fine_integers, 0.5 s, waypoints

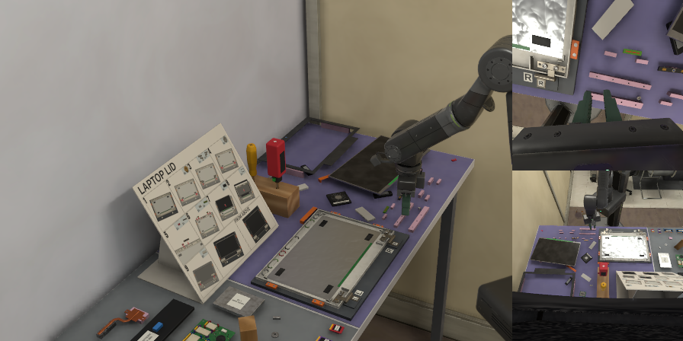R 432 183 60, 0 0 -100, 83 -56 -1, 18. Base. Camera -906 1013 1142, 82 -25 -52, -33 -94 -7
43220,18306,6049,-27723,-14664,19,1844,0,0,0

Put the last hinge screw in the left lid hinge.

48395,10954,4404,-29699,-10312,-53,1844,1,-2,0
